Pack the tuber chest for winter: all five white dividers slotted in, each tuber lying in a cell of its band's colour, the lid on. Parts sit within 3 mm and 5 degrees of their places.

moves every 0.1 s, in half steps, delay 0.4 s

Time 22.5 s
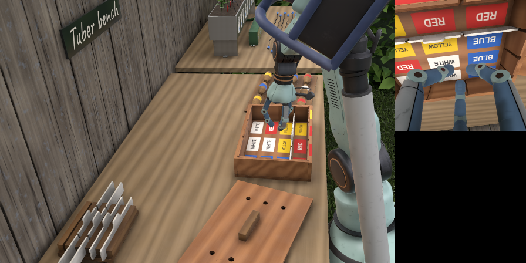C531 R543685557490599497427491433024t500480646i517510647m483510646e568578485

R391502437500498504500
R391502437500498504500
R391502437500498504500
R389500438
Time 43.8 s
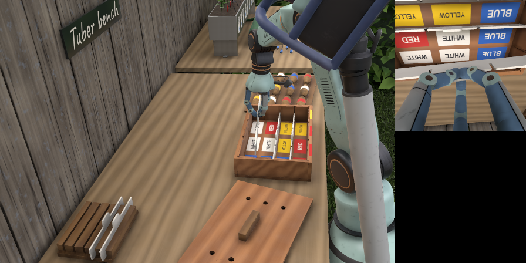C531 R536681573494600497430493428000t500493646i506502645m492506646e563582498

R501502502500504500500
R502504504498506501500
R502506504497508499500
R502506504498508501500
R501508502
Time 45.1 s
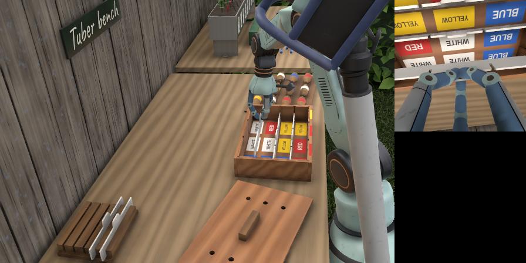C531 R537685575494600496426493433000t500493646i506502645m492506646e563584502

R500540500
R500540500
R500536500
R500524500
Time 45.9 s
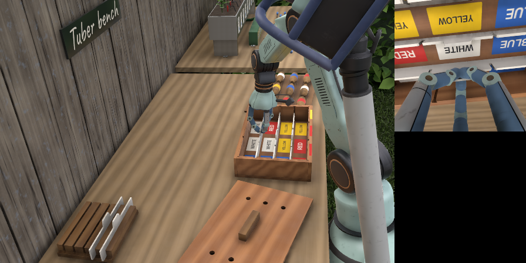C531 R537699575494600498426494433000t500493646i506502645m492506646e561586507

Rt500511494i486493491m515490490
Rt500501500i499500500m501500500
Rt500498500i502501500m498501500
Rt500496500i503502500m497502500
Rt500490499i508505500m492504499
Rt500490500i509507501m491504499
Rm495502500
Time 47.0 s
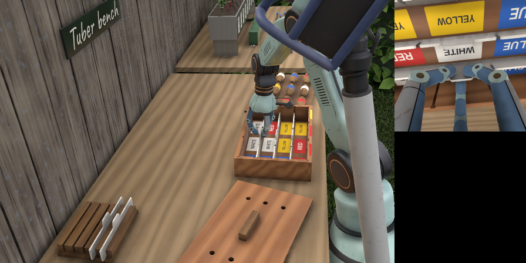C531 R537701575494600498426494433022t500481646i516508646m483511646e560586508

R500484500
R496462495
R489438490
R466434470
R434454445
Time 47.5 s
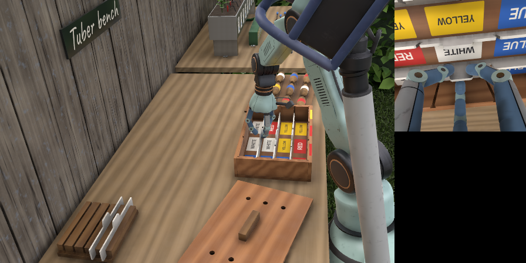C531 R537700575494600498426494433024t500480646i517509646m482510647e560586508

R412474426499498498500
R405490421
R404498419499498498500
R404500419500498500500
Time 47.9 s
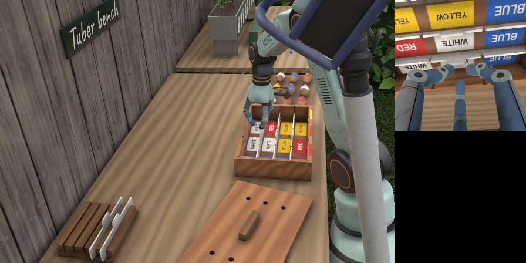C531 R534689571494600498426495433024t500480646i517509646m482510647e562583500

R404500419500498500500
R404502419500498500500
R403502420500498500500
R403500420500496500500
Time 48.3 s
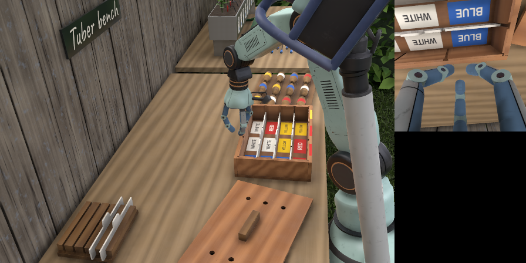C531 R511685552496600499427497432024t500480646i517509646m482510647e560581491

R404502419
R403502420499498498500
R403502420
R400502419498498501500
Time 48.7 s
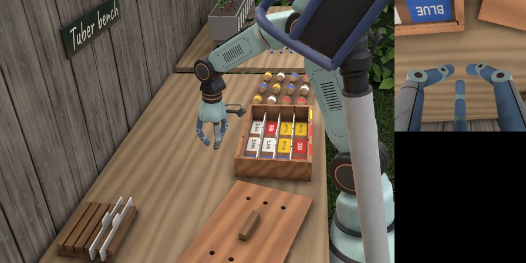C531 R490685534497600500428498430024t500480646i517509646m482510647e555583490

R403500420498498501500
R403500420500496500500
R403502420
R403502420500498500500
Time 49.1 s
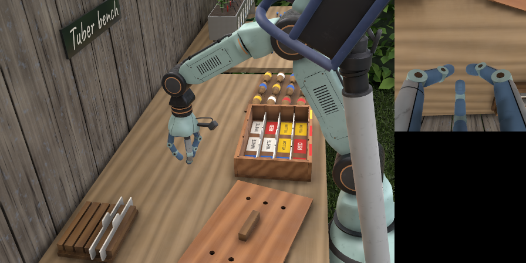C531 R471685518499600500429499429024t500480646i517509646m482510647e546587490

R404500419500498500500
R404502419500498500500
R406504423
R411510429
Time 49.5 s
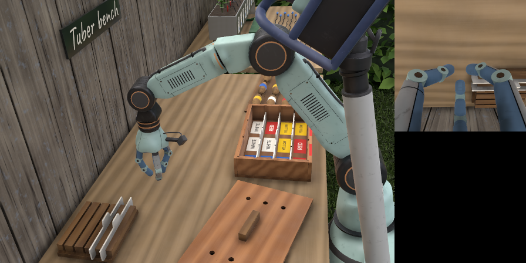C531 R449685500500600500431500428024t500480646i517509646m482510647e532595487

R431516444498498501500
R463524469
R483520488
hold
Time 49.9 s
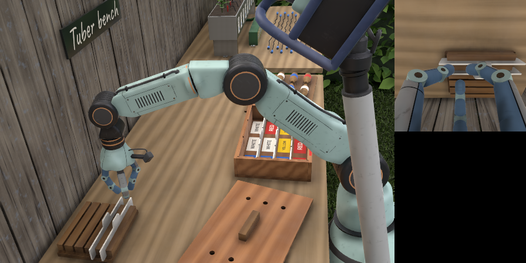C531 R428685482501600501431501427024t500480646i517509646m482510647e514610480

hold
hold
R498512501
R497524499
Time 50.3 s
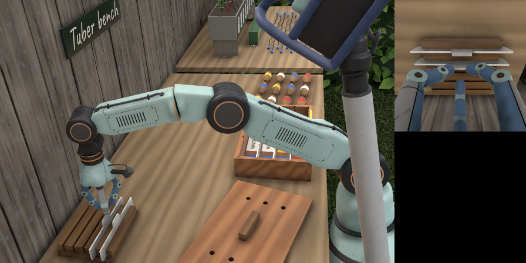C531 R419690474501600500432501427024t500480646i517509646m482510647e505623476

R496534500501500502500
R498538501
R498532501
R500522500
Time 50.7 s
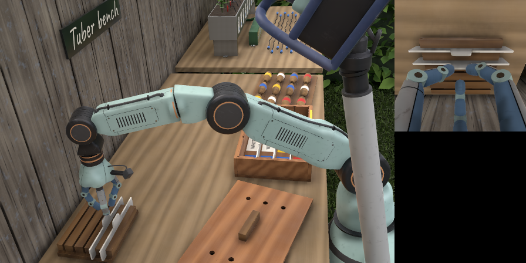C531 R418691474500600500432500427024t500480646i517509646m482510647e505623476

R500510500
R500502500
hold
hold
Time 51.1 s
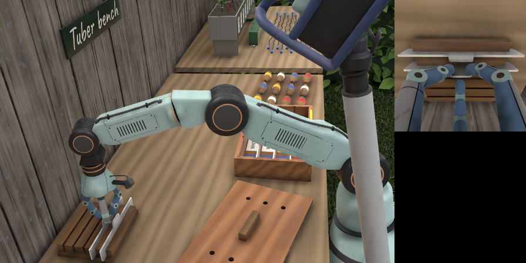C531 R418698474500600501432500427024t500480646i517509646m482510647e504625476

Rt500504500i496499500m505497499
hold
Rt500504501i496498501m505497500
Rt500504500i496498500m504498500
Rt500505500i496497500m504498500
Rt500506500i495497500m504498500
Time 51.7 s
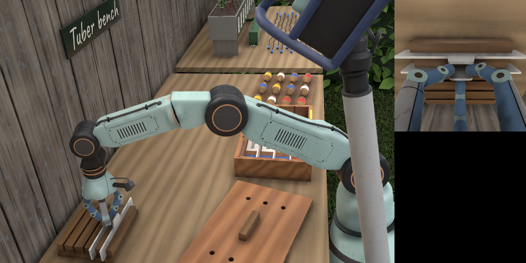C531 R418700474500600501432500427022t500481646i517509646m483509647e504625476

Rt500505500i496497500m504498500
Rt500500499i495497500m500500499
Rt500499499i495497499m500500499
Rt500502499i498499499m503498499
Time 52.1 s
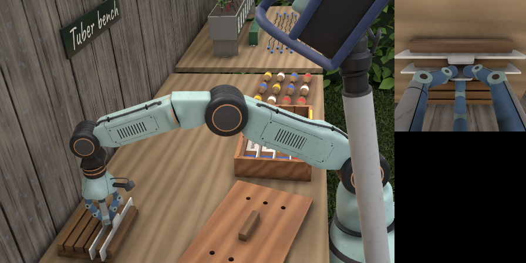C531 R418700474500600501432500427010t500487647i512507647m489506647e504625476

Rt500511496i489494493m514492493
Rt500519490i479489484m524486484
Rt500523486i473486477m530483476
Rt500521486
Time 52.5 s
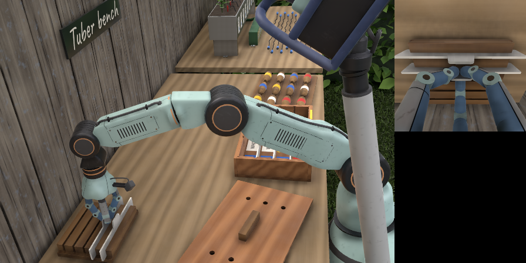C531 R418700474500600501432500427006t500489646i508504647m489507647e504625476

hold
Rm528482477
hold
R500498500
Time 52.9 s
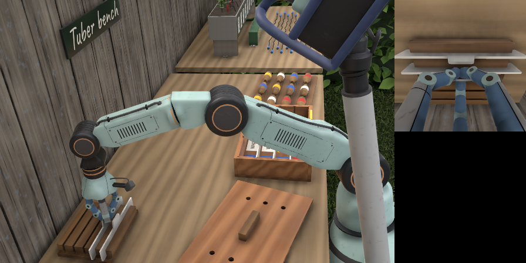C531 R418700474500600501432500427000t500493646i505502645m491506647e504625476

R500484500
R500464500
R502434499m528483477
R509414505500502500500
R539428530500504500500
R571452557500510500500
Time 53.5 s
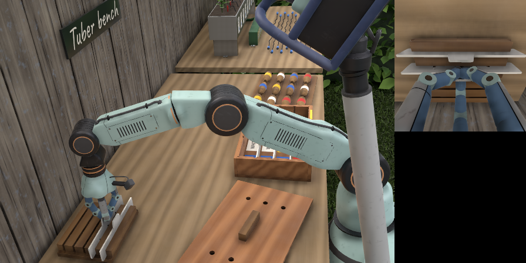C531 R418696474500600501432500427000t500493645i505502645m491506647e505624476

R592476574500522500500
R597492580500532500500
R600500581502536499500
R603502582502538499500
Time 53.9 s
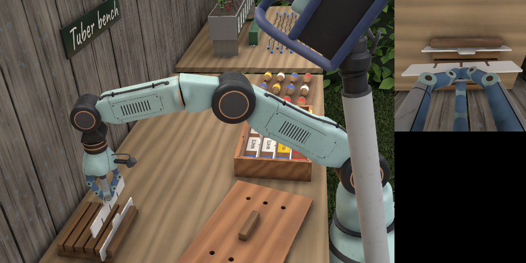C531 R426681480499600501429500430000t500493645i506502645m491506647e513611479

R600500581502540499500
R600500581502540499500
R600500581502540499500
R600500581502540499500
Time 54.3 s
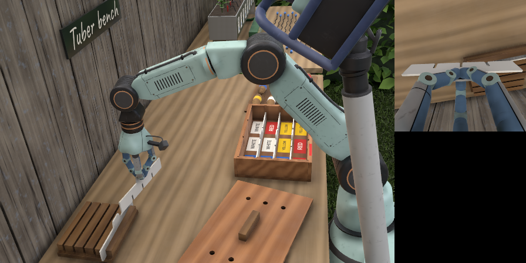C531 R445680496498600501415499448000t500493645i506502645m491506647e528597485

R603500582502540499500
R600500581500540500500
R598500582500540500500
R598500582502540499500
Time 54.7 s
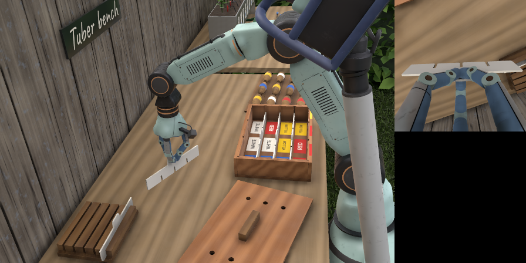C531 R470680517498600502402499480000t500493645i506502645m491506647e548585488

R601500583502540499500
R601500583502540499500
R601500583502540499500
R599500584503540501500
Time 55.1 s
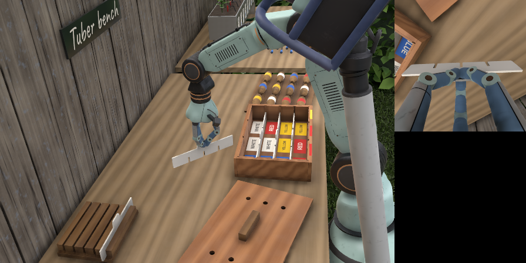C531 R490680533498600503400498507000t500493645i506502645m491506647e557582488

R599500584503540501500
R599500584500540500500
R600500585500538500500
R599500584502534499500
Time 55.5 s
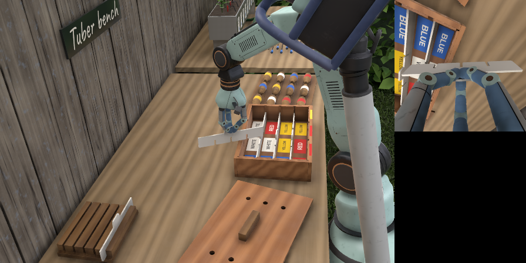C531 R512680551498600504407496537000t500493645i506502645m491506647e564580488

R596502581502526499500
R586504574502514499500
R561506555502506499500
R538508533
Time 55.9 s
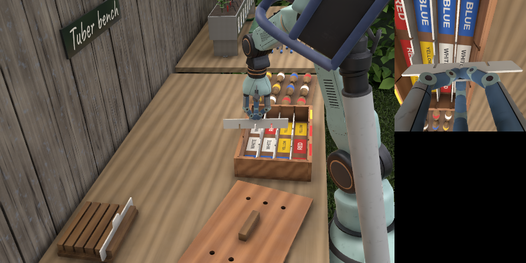C531 R538680572497600505424495565000t500493645i506502645m491506647e565581494

R517506516
hold
hold
hold
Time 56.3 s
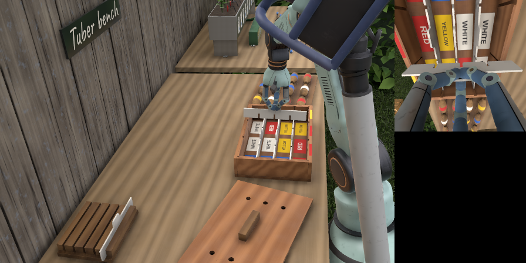C531 R551681583497600505429494570000t500493645i506502645m491506647e566582500

hold
R503506501
R507510501501502502500
R504512500
R502512499
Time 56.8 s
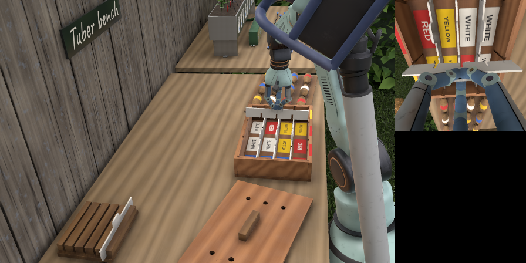C531 R553681584498600506429495570000t500493645i506502645m492506647e566583502

R500512500
R503510501499500498500
R500512500500500496500
R498516501500500496500
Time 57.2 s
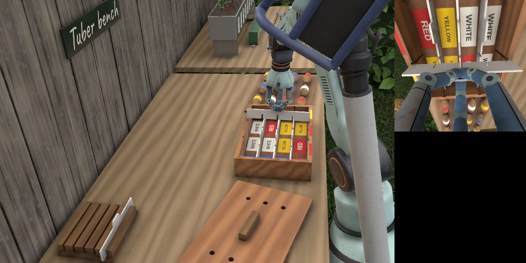C531 R553683584497600506429494571000t500493645i506502645m492506647e566583502

R497522499498500496500
R498530501
R498538501
R500540500
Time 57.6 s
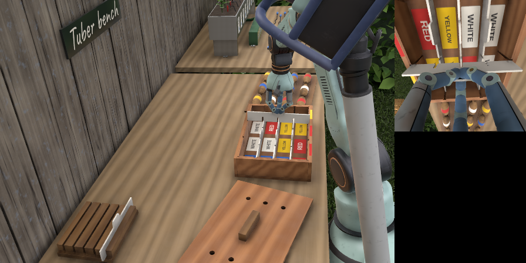C531 R554686584499600506429495571000t500493645i506502645m492506647e565583504

R500538500
R500536500
R500526500
R500516500
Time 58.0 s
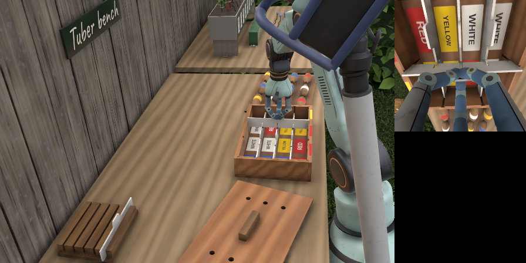C531 R553692584500600505429497571000t500493645i506502645m492506647e564585507

hold
hold
Rt500516490i480489485m522486484
Rt500505497i493496496m508495496
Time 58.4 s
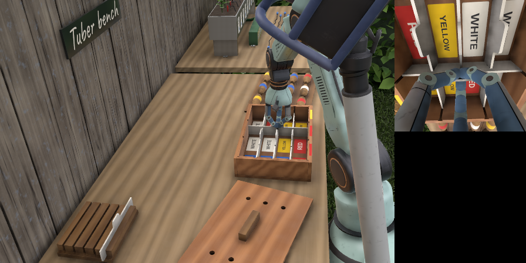C531 R553700585500600505429497571000t500493645i506502645m492506647e563587511

Rt500499500i501500500m499500500
Rt500497500i503502500m498501500
Rt500496500i504503500m496502500
Rt500491500i508506500m492504499
Rt500491501i509506501m492504499
Rm496502500
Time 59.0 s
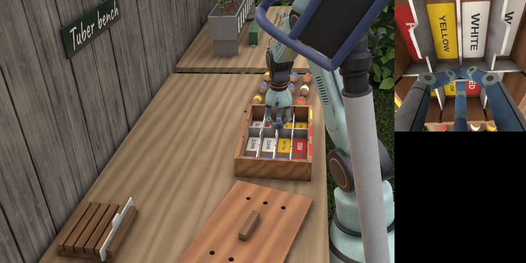C531 R553700584500600505429497571002t500492646i507502646m490507647e563587511

hold
Rt500499500m501499500
Rt500499500i500501500
hold
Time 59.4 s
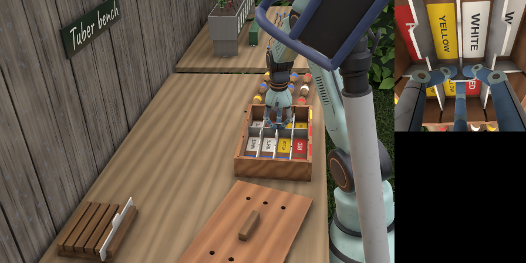C531 R553701584500600505429497571018t500483646i514507646m484510646e563587511

R500498500
R500488500
R497474499
R492450493
R479432483499498498500
R451442457499496498500
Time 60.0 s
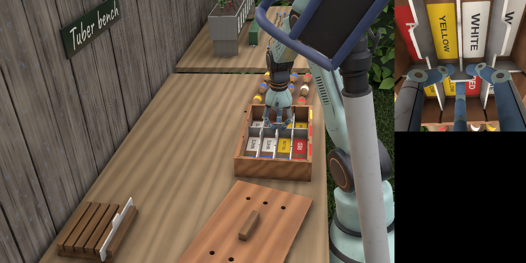C531 R553701584500600505429497571024t500480647i517510646m483510646e563587511

R421464431500492500500
R407484420500490500500
R406494418497488499500
R406500418497486499500
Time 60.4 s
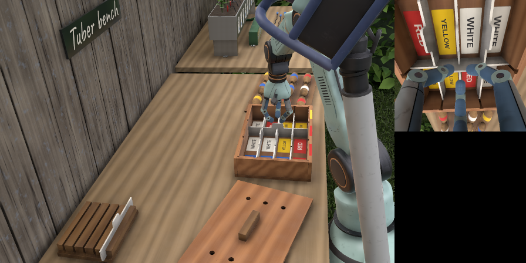C531 R551690583501600505429497570024t500480647i517510646m483510646e564584505

R403502417498486501500
R403502417496486502500
R404500419496486502500
R403500417498486501500
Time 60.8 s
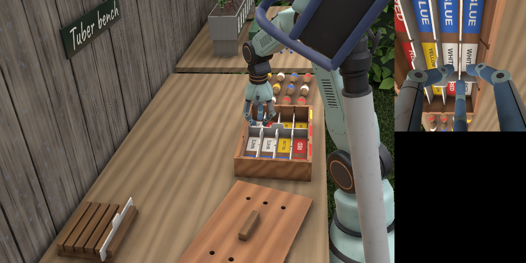C531 R529685564501600505423498564024t500480647i517510646m483510646e563581491

R403502417498486501500
R403502417496486502500
R403502417496486502500
R401502416496486502500
